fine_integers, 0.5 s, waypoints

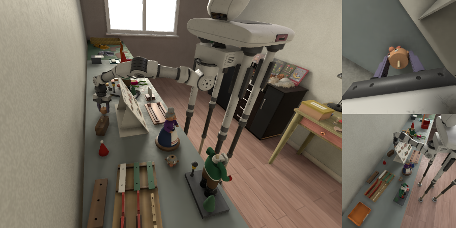R 671 -478 30, 0 1 -100, -65 76 1, 52. Base. Camera 985 577 716, -56 -62 -55, -78 62 9
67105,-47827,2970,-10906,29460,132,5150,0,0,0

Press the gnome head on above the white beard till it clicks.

69275,-44457,12247,-9428,29948,104,4149,-10,-10,0
